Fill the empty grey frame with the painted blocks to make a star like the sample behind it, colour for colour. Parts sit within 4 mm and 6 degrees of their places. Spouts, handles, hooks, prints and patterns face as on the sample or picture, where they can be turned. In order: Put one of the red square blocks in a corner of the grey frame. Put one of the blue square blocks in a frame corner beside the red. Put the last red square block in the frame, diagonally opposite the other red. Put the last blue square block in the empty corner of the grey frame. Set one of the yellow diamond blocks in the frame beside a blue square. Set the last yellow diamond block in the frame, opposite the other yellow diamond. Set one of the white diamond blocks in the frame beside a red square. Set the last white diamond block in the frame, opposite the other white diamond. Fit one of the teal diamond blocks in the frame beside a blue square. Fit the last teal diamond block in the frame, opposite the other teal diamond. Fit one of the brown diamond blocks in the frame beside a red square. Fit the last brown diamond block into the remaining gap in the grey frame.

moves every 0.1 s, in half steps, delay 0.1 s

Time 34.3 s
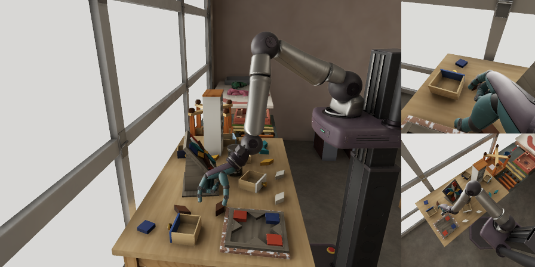C521 R501637452484583446403498526046t515505625i515589625m506543574r490540566l478539560e555518512

R361502502472516508500
R361510500478518507500
R361516500486520504500
R365522501492522501500
R381522501497522500500
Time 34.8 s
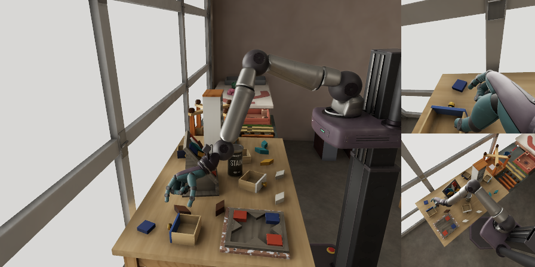C521 R472637452474571434407499536046t515505625i515589625m506543574r490540566l478539560e550534518

R402522501500522500500
R432522497500516500500
R457522492499512502500
hold
R493508496
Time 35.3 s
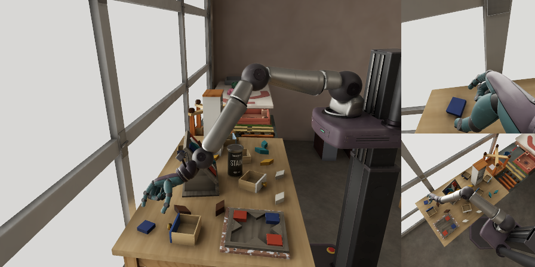C521 R453642451466570437412500547046t515505625i515589625m506543574r490540566l478539560e548544506

hold
hold
hold
hold
R495516490t500504500i500494500
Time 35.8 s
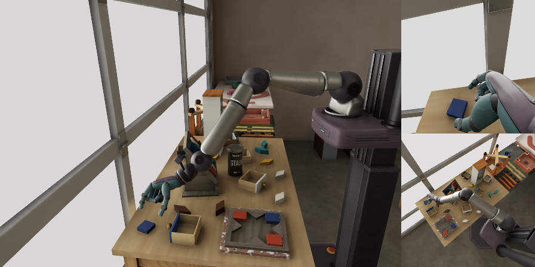C521 R452643451465570437413500549046t515505625i515589625m506543574r490540566l478539560e548546504

R488532480
R485546469t500504500i500494500
R483548467t500503500i500495500
R486540473t500503500i500495500
R491528479t500503500i500495500
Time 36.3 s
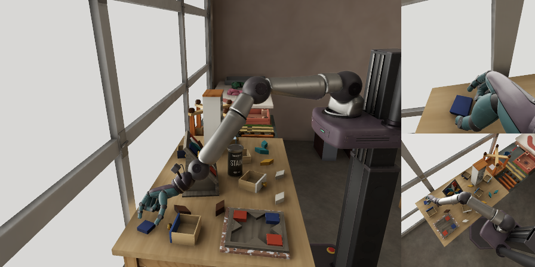C521 R449650446465570437413500549037t515510625i515580625m506543574r490540566l478539560e548554499

R495514490t500504500i500495500
Rt500504500i500495500
Rt500504500i500495500
Rt500504500i500495500
Rt500504500i500496500
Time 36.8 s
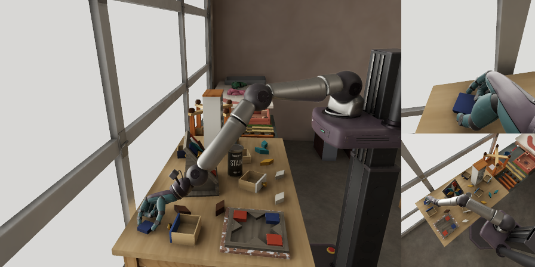C521 R448653444465570437413500549028t515515625i515573625m506543574r490540566l478539560e549560495

Rt500501500i500499500
R503494503t501505499i501495499m500500499r500500499l500500499
R503488503t501510498i501491498m500500497r500500497l501500497
R503476503t501512498i501489498
R504462501m500500497r500500497l501501497
R514446499499504502500t500512499i501488498m500500497r500500497l501500498
R532432493497508503500m500500497l500500498
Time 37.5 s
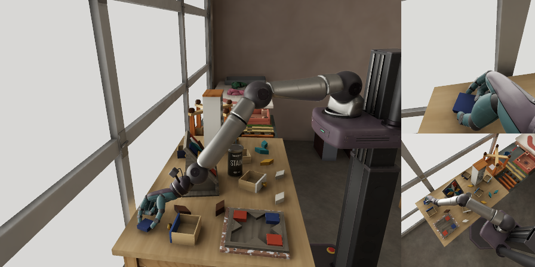C521 R448650444465569437413500549026t515517624i515572625m506544571r490540563l479540556e549557496

R559426487496510505500m500500497r500500497l500500498
R589430479496508505500
R613440473498502506500t501512498m500500497r500501497l500501498
R628454470498496506500
R632466468498488506500m500500497r500501498l500501498
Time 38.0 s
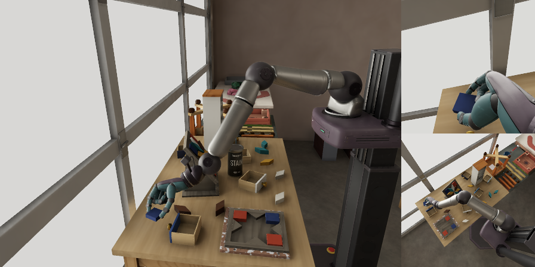C521 R459638441460567438415498553026t515517624i515571625m506544566r490540559l479540553e550539496

R635478468499484504500
R636490467500480503500
R638502468502478501500m500501499r499501499l500501499
R637514469503476500500
R634522470504474501500
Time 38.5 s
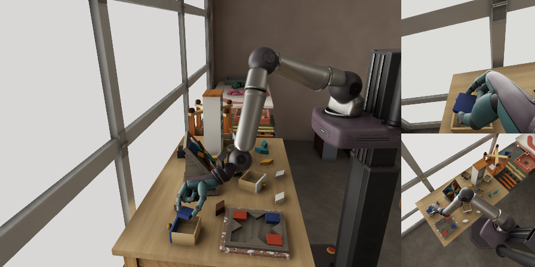C521 R486634434464566434411496545026t515517624i515571625m507544563r490541557l478541551e553528499

R631528470507472501500
R631530470511470499500
R623530473514472499500
R608528479514476499500
R583528486513480500500
